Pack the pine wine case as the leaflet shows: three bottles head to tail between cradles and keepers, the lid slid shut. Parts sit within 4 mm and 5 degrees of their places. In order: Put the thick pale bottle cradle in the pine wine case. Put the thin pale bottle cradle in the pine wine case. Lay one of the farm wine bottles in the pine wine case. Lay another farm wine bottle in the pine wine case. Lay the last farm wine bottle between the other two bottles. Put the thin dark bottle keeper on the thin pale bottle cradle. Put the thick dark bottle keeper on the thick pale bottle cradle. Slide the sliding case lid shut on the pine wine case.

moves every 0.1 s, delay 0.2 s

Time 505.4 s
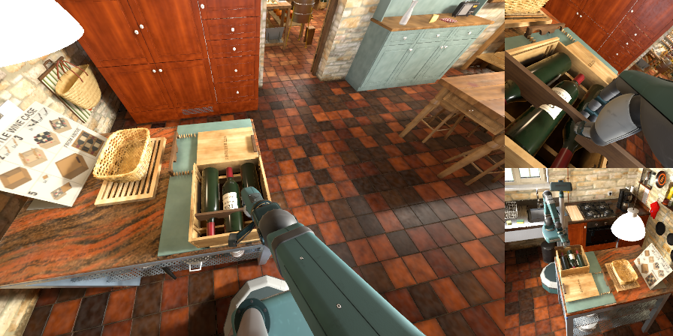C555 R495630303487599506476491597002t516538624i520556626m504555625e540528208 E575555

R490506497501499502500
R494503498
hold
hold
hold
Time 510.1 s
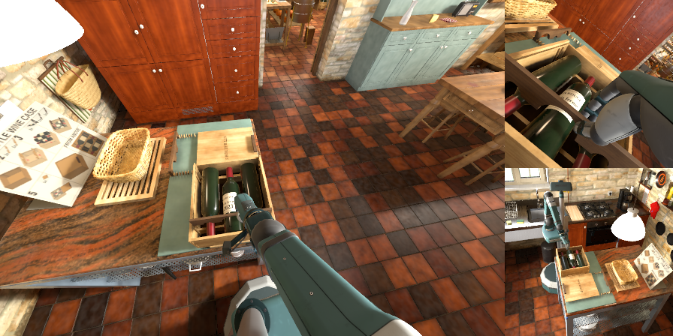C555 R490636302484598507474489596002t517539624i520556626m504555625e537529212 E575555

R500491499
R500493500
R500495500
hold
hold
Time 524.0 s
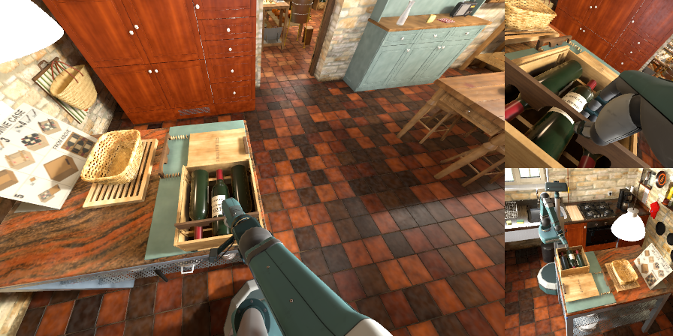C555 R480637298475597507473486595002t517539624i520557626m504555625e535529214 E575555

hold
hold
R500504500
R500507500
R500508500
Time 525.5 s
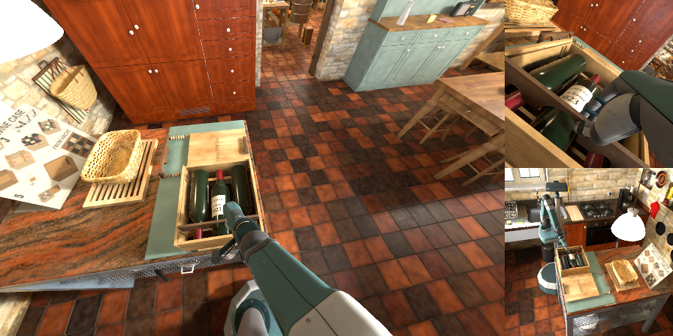C555 R480646298475597507473486595002t517539624i520557626m504555625e531531221 E575555

R500510499
R500505499
hold
hold
Rt501513495i500491497m500496498
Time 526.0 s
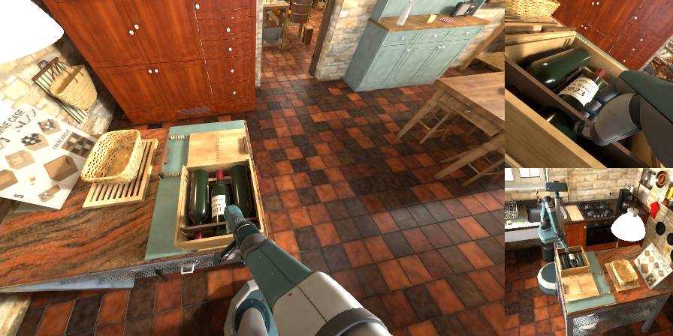C555 R479651298475597507473486595002t517539624i520557626m504555625e529533224 E575555

R500500500t500504498i500497499m500498499
Rt500499500i500501500m500501500
Rt500497500i500503500m500503500
Rt500496500i500505500m500505500
hold
Ri500504500
Rt499498500i500502499m500502500
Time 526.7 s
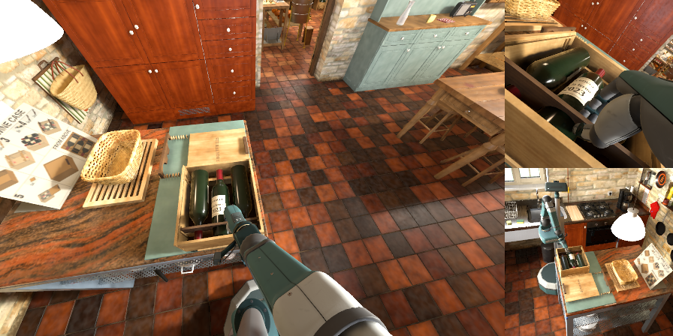C555 R479651298475597507473486595011t517534624i520561626m504559625e529533225 E575555

Ri501500499
Rm500501501
Rt499499501
hold
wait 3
R500493500
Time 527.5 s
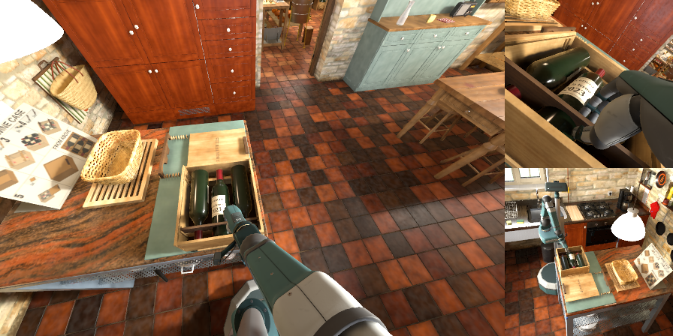C555 R479651298475597507473486595015t516532625i521562625m504562626e529533225 E575555

R500486500
R501477499
R501469500
R505462504502500500500
R511460508505501500500
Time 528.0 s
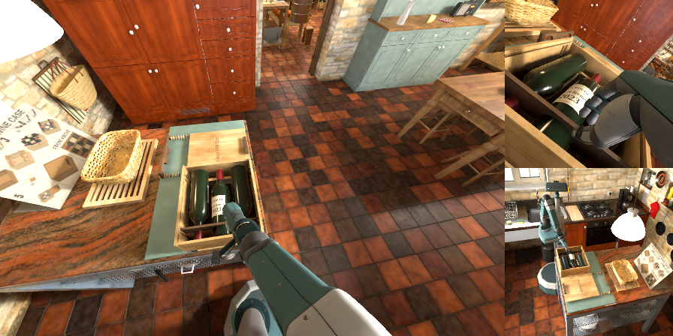C555 R480641298475597508473486595015t516532625i521562625m504562626e533530217 E575555

R521469516509503501500
R530481523513505501500
R535488527515506500500
R537490527516506499500
R537491527516506498500
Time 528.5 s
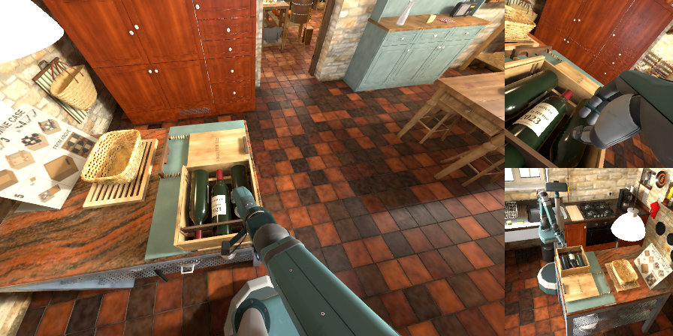C555 R492626309475593527480467592015t516532625i521562625m504561626e539528208 E575555

R536491527516506498500
R536492528516507497500
R536492527515507496500
R533492524514506496500
R528494520512505496500
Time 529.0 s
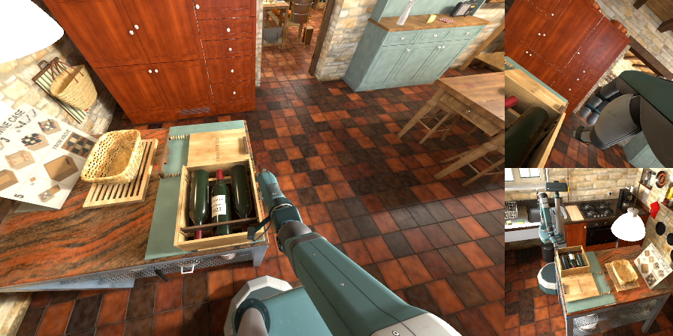C555 R510621325483582555488443581015t516532625i521562625m504561626e539529215 E575555

R521496515509504497500
R515497510506503498500
R509498505
hold
hold
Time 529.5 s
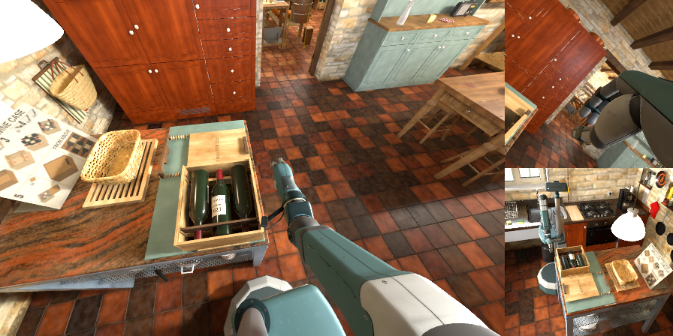C555 R520618332490573567490432573015t516532625i521562625m504561626e539531221 E575555

hold
B504500502
B515500508
B530500516
B543501523
R502501501 B551501527
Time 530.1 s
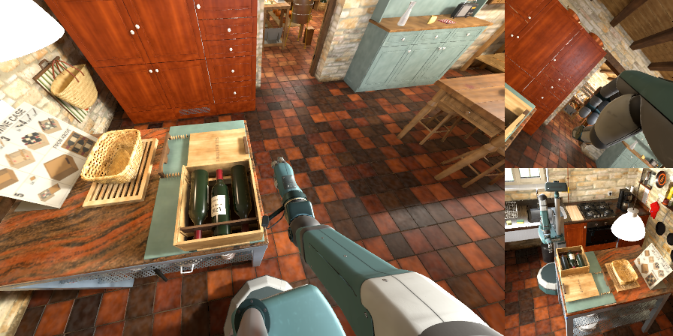C555 R521618333491573567490432573015t516532625i521562625m504561626e543531222 E575555

R499500500 B554501527
B550501526
B540501522
B526501514
R498500499 B512500506
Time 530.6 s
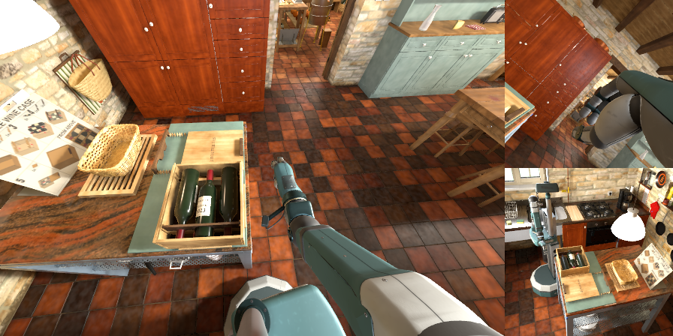C555 R520618332490573567490432573015t516532625i521562625m504561626e540531222 E575555

B505500505
B508500513
B515501525
R502500501 B521501535
B527501543
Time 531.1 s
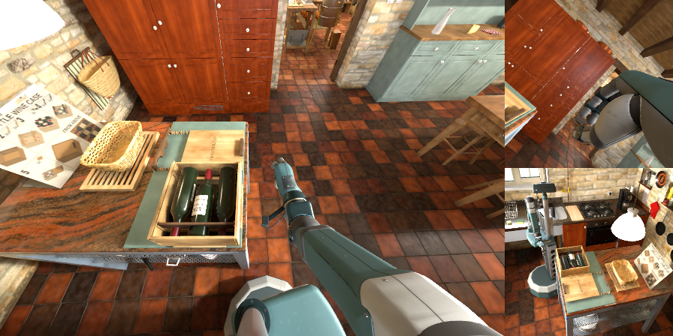C555 R521618332491573567490432573015t516532625i521562625m504561626e541531222 E575555

R499500500 B532502551
R500500500 B537502560
B541503565
B544503571
R499500500 B546503573
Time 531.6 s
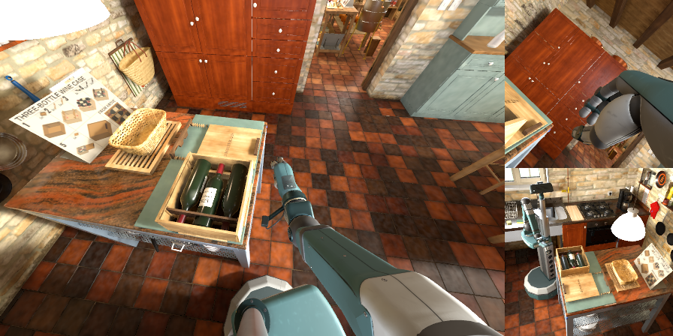C555 R520618333491573567490432573015t516532625i521562625m504561626e541531222 E575555

B548503576
B549504578
B548504578
B547504575
B545503571
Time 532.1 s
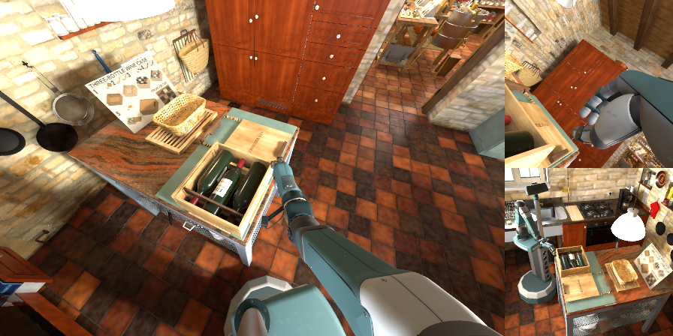C555 R520618332490573567490432573015t516532625i521562625m504561626e541531223 E575555

B543503567
R500500500 B539503563
B534502555
R499500500 B529502546
B524502538
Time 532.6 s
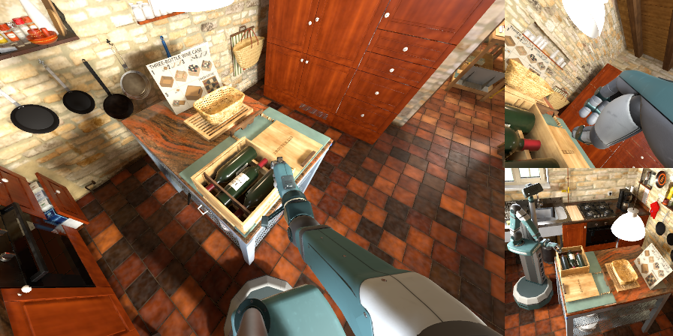C555 R520618332490573567490432573015t516532625i521562625m504561626e540531222 E575555

R500500500 B518501528
B512501518
B506501511
R500500499 B507501509
B518501516
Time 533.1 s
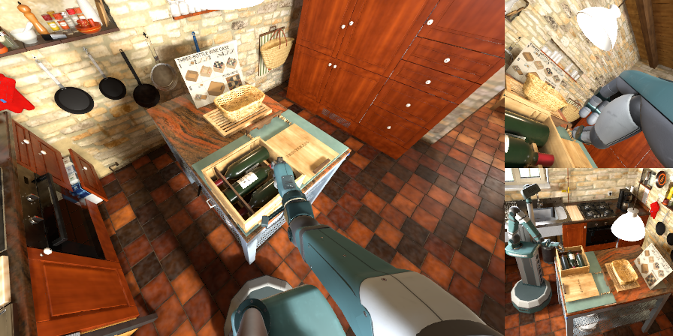C555 R520618333490573567490432573015t516532625i521562625m504561626e539531221 E575555

B534502526
B546502531
R502500501 B551502533
B548502533
B540501527
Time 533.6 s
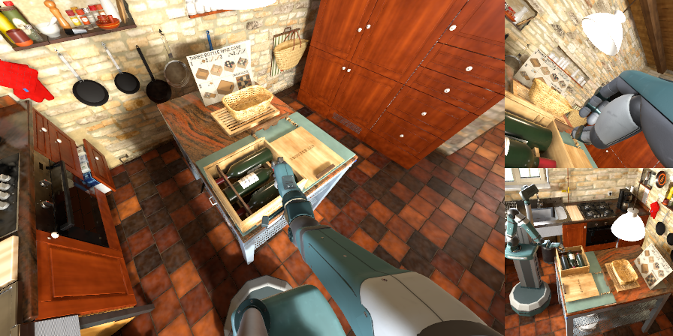C555 R520618332491573567490432573015t516532625i521562625m504561626e542531222 E575555

B526501516
R500500499 B510500505
hold
R498499499
hold
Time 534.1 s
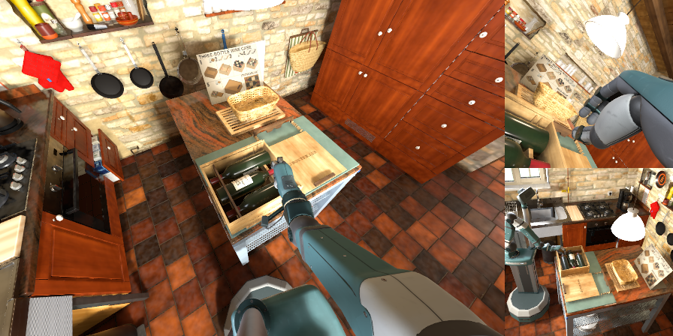C555 R520618332490573567490432573015t516532625i521562625m504561626e539531221 E575555

hold
hold
hold
R500500500
hold
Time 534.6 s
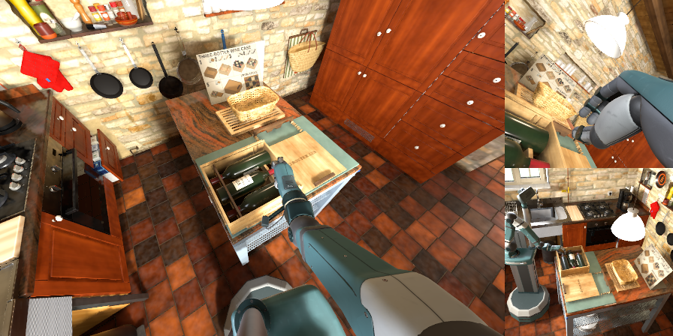C555 R520618332491573567490432573015t516532625i521562625m504561626e540531221 E575555

hold
hold
B504500503
B511500508
B519500513
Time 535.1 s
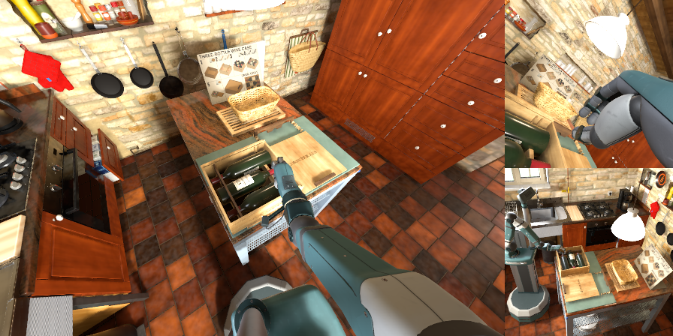C555 R520618333491573567490432573015t516532625i521562625m504561626e540531222 E575555

B526500517
B532500521
R500500500 B539501526
B545501532
B550501536
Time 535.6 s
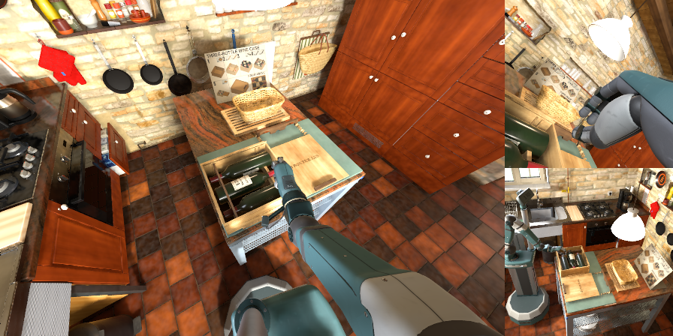C555 R520618333491573567490432573015t516532625i521562625m504561626e540531222 E575555

B555502540
R499500500 B560502545
B564502547
B566503549
B568503552
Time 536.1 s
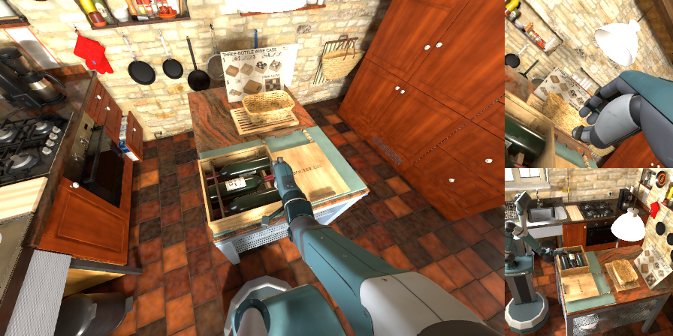C555 R520618333491573567490432573015t516532625i521562625m504561626e539531222 E575555

B570503552
B570503552
B571503553
B569503551
B568503551
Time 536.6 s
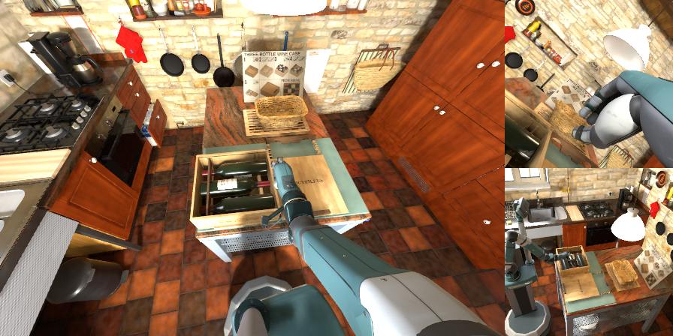C555 R520618333490573567490432573015t516532625i521562625m504561626e539531222 E575555

B565503549
B562503546
B558503543
B554503539
B549502535
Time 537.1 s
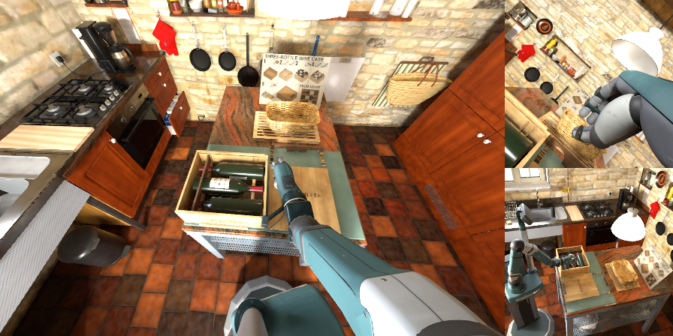C555 R520618333490573567490432573015t516532625i521562625m504561626e539531221 E575555

B542502529
B536502526
B530501521
R500500500 B523501515
R501500500 B516501511
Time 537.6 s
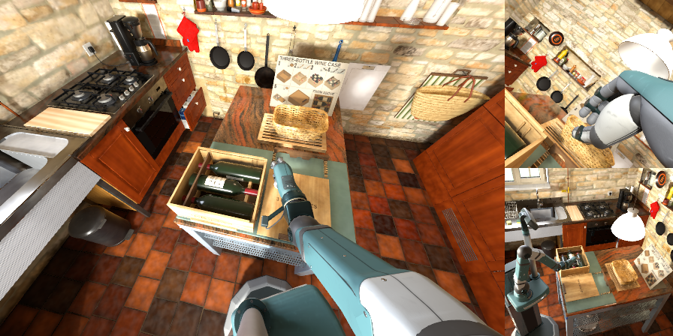C555 R520618332490573567490432573015t516532625i521562625m504561626e539531221 E575555

B509501506
hold
hold
hold
hold
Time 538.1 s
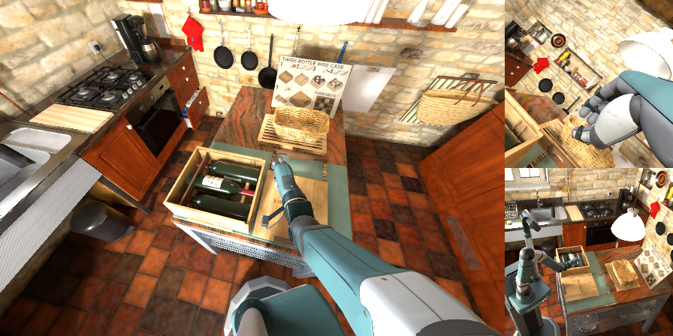C555 R520618333491573567490432573015t516532625i521562625m504561626e539531222 E575555

hold
hold
hold
hold
hold
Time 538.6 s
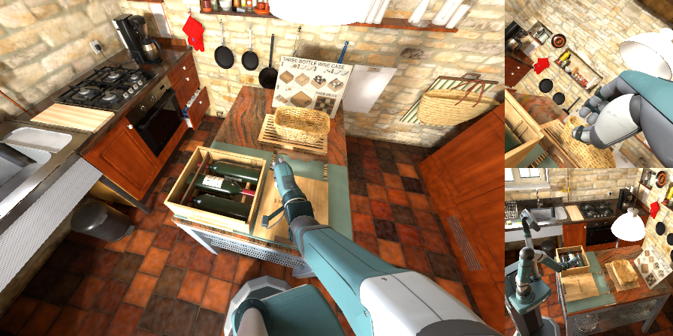C555 R520618333491573567490432573015t516532625i521562625m504561626e539531222 E575555

R504502505498501500500t500496500i500503500m500504500 B500500500
R510504512497503500500
R517506522494504501500
R522508529492506501500
R527511535490507501500
R531512539489507502500
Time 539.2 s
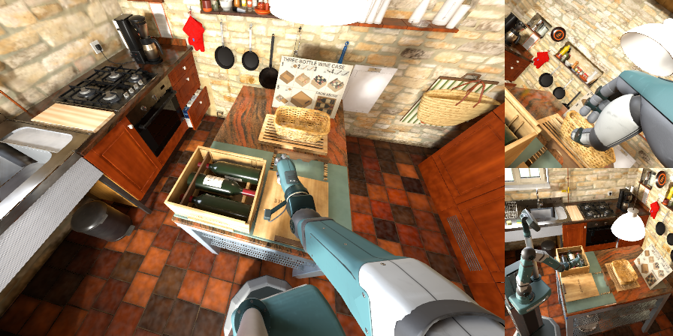C555 R525620340493578562494437578022t515528625i521565625m504565626e540532227 E575555

R533512540489507502500
R533512540489507502500
R533512540490507502500
R533512540490507503500
R533512540489507503500
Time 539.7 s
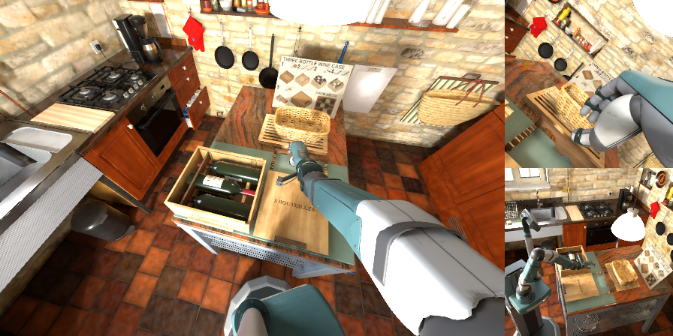C555 R541628361497589545507455589023t515528625i521565625m504565626e544540244 E575555

R533513540489506503500
R531517537490505502500
R528522533491505502500
R522527527491504502500
R516531520492503502500
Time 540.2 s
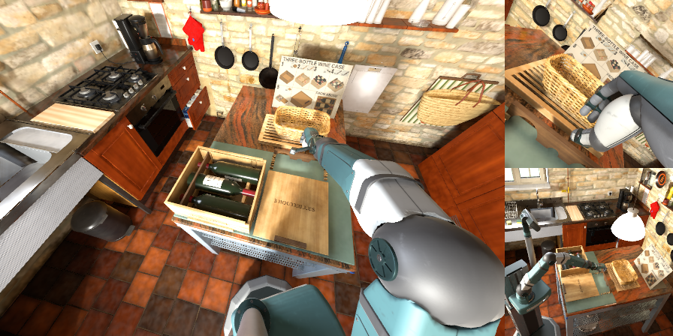C555 R557637381497596526519475595023t515528625i521565625m504565626e550556263 E575555

R511533512493502502500
R507532507494501501500
R504526503496500501500
R501519501498500500500
R500509500
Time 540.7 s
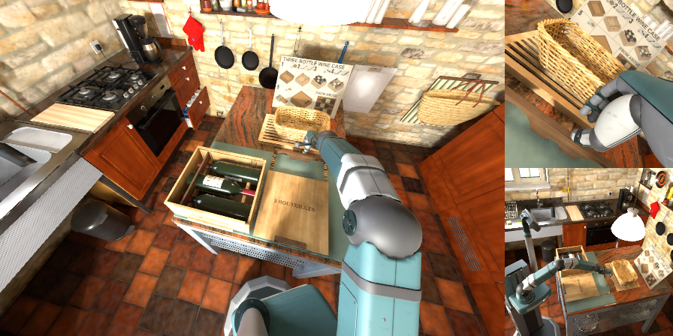C555 R564654389494599512523490597023t515528625i521565625m504565626e553571274 E575555

R500503499500500500500
hold
hold
R501505500
R501510500
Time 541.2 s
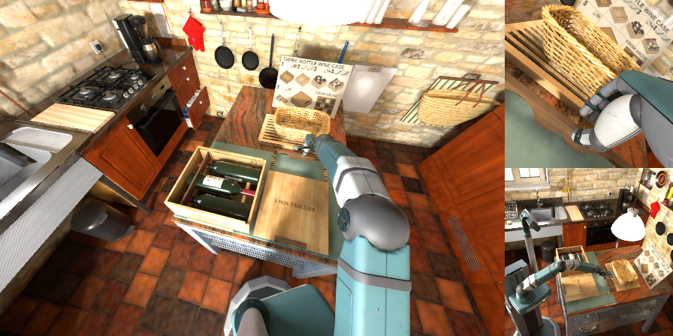C555 R564658389494599510523491597023t515528625i521565625m504565626e553572275 E575555

R501512500
R500511500
R500510500
R500508500
R500505500
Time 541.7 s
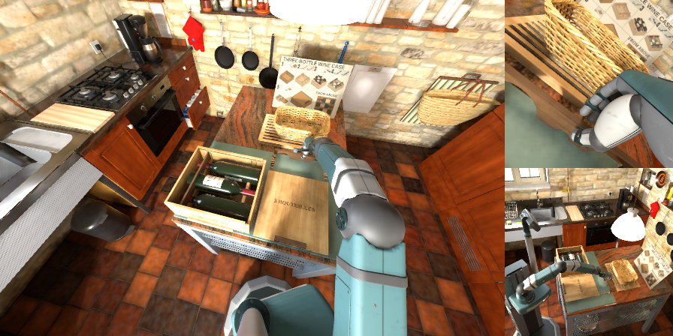C555 R564663389494599510523491597023t515528625i521565625m504565626e553575277 E575555

hold
hold
hold
Rt500507500i500495500m500494500
hold
Rt500507500m500494500
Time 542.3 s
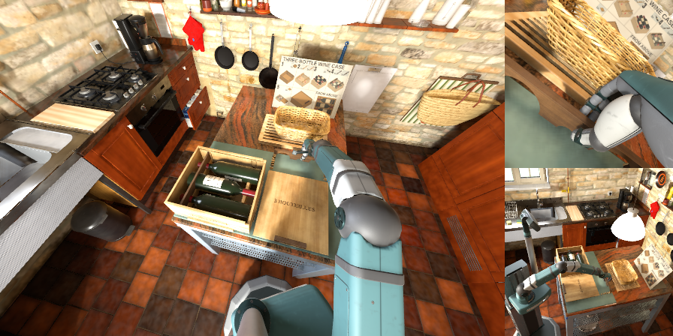C555 R564665389494599510523491597021t515529625i521565625m504565626e553576277 E575555

Rt500506500i500495500m500494500
Rt500501499i500495500m500499499
Rt500502499i500499500m501498499
Rt500510497i500496498m501496498
Rt501518494i499493497m501494498
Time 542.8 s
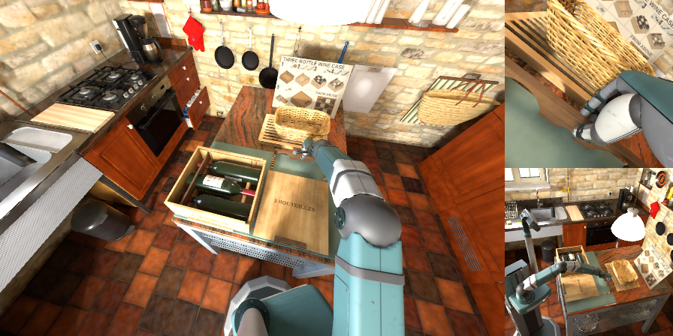C555 R564665389494599511523491597011t515533625i521559626m504559626e553576277 E575555

Rt502522492i499488495m500492497
hold
hold
hold
hold
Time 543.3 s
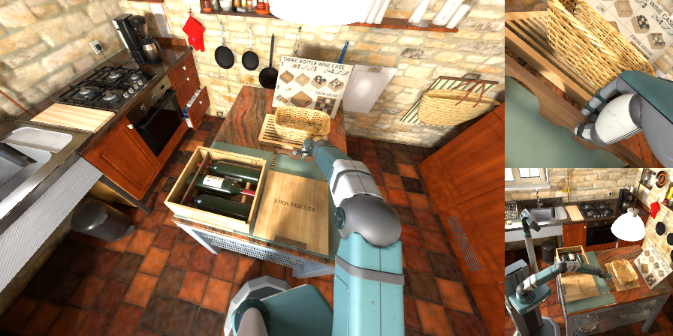C555 R564665389494599510523491597008t515536624i521559625m504559626e553576277 E575555

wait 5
R501496499
R501490499
R500483500
R500478500
R500471499
R500462499
R498458495
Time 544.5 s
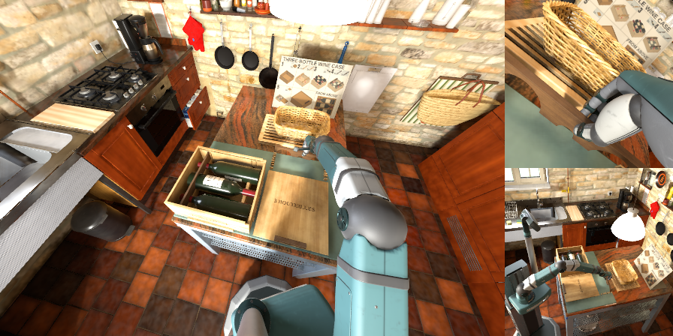C555 R564657389494599511523491597008t515536624i521559625m504558626e553571274 E575555

R494458487500500501500
R488465476501500501500
R482475465501500501500
R479483458501499502500
R479488456501499502500
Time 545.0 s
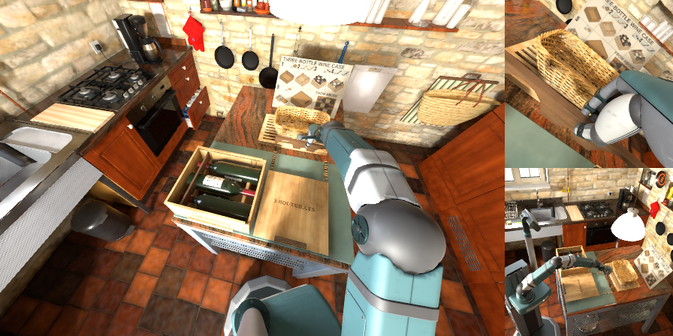C555 R561637382493599512524490597008t515536624i521559625m504558626e550555262 E575555

R478490455501499502500
R477490455501499502500
R477490455501498502500
R478490456
R478490456500498502500
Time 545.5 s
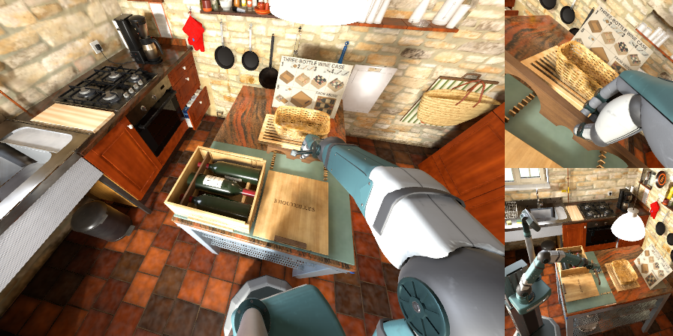C555 R549630357490598515522487597008t515536624i521559625m504558626e545538241 E575555

R477490456501498502500
R477490455501497502500
R477490456501497502500
R478491458500497502500
R480492462500497502500
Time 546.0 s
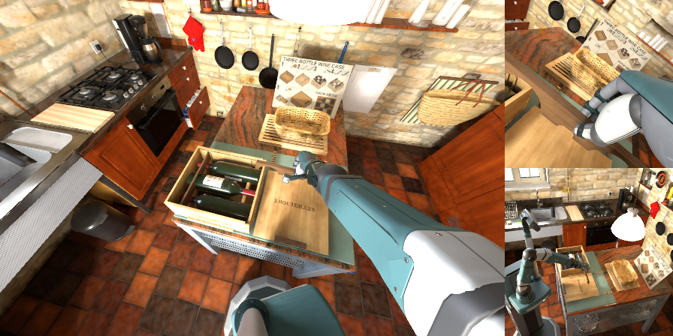C555 R538624333486597518519485597007t515536624i521559625m504558626e542530218 E575555

R483493470500497501500
R488495479500498501500
R492497488
hold
hold
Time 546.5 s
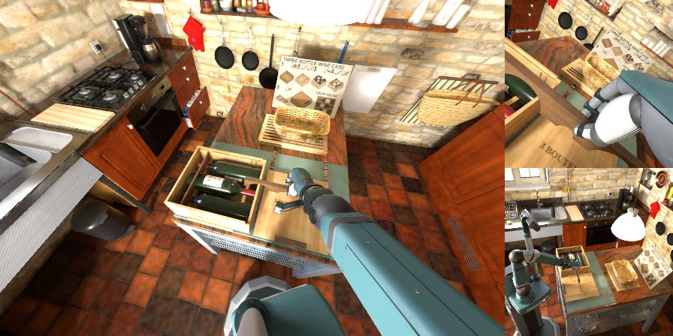C555 R530621316483597519515484598007t515536624i521559625m504558626e542528203 E575555

hold
R499500500500500500500
Rt503519493i500490497
hold
Ri500490496
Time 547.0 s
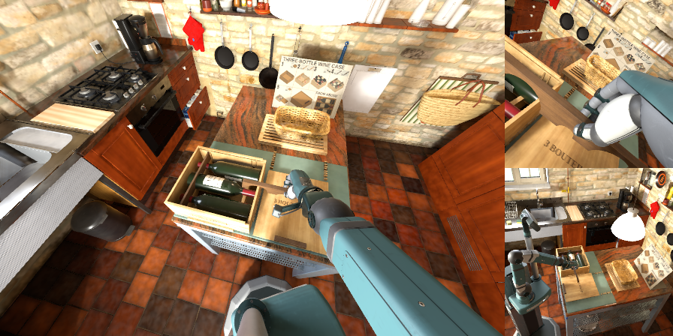C555 R529621316483597518515484598008t516536624i521559625m504558626e542528203 E575555

Rt501519493
Rt500519493
Rt499519493
hold
hold
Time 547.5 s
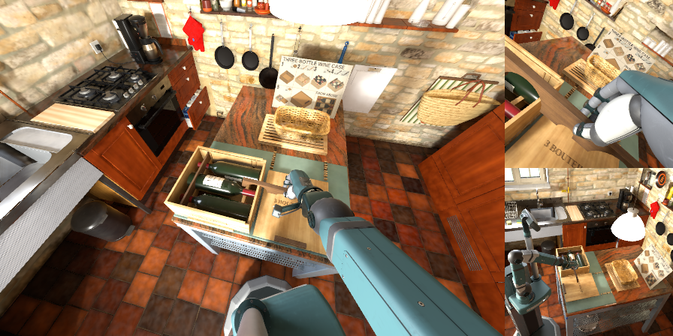C555 R529621316483597518515484598007t516536624i521559625m504558626e542528203 E575555

hold
hold
B498500499
B494500495
B487500490
B480500485
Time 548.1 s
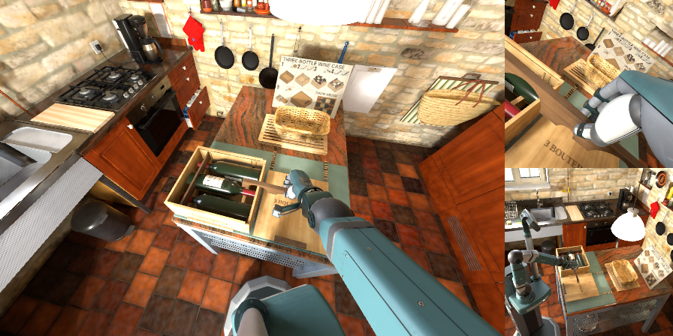C555 R529621316483597518515484598007t516536624i521559625m504558626e541528203 E575555

B473500481
B467501477
R500499500 B461501472
B455501468
R500500499 B449502464
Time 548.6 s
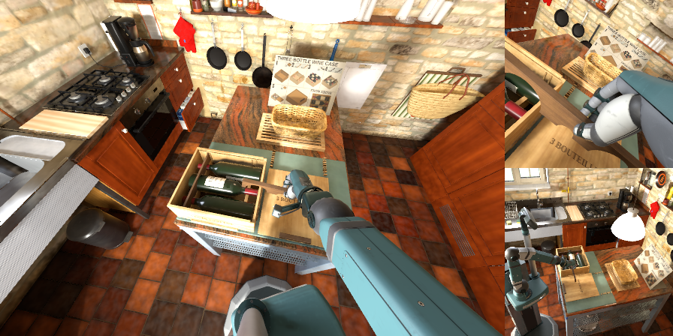C555 R529621316483597518515484598007t516536624i521559625m504558626e540528202 E575555

R500500499 B444502460
B441502458
B438503455
B434503452
B432503452
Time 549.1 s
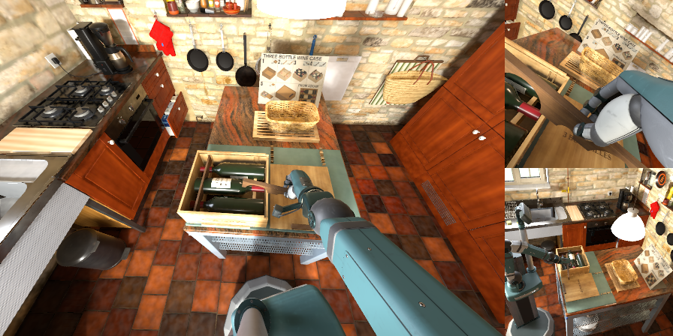C555 R529621316483597518515484598008t516536624i521559625m504558626e539528202 E575555

B430503450
B429503449
B429504448
B430504448
B430503451
